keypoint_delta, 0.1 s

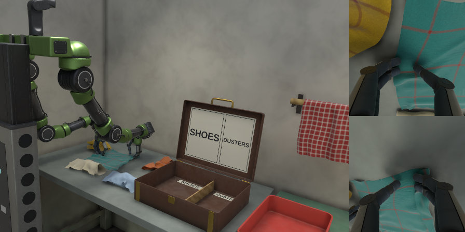R -243 729 1923, -20 97 14, 79 25 -57, 27, tips 0 -22 145, 12 21 147, -12 22 147. L -458 734 1924, 0 100 1, 81 0 -58, 26, tips 0 22 145, 12 -21 146, -12 -21 146. Base. Camera 1532, 1 23 97, 100 -5 0

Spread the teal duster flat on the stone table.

R513505497491497505507502493t500500500i500510502m500509502 L499505500503499496496499501t500500500i500499500m500496501 B500500500
